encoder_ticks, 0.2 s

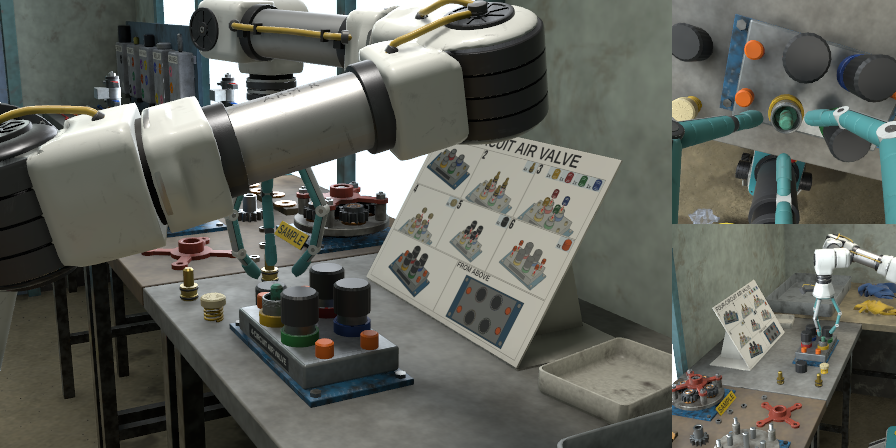R joints 115 21 -81 128 109 -93 -144, 423 52 115, 0 0 -100, -31 -95 0, 46, tips 0 -30 200, 26 15 200, -25 14 200. Torso joints 200. Camera -18 -870 433, 48 84 -25, 87 -50 0
3361,2292,1126,3506,3285,992,414,46,0,-30,200,26,15,200,-25,14,200,200

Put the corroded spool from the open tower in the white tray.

3338,2295,1099,3520,3248,1006,417,46,0,-30,200,25,15,200,-26,14,200,200
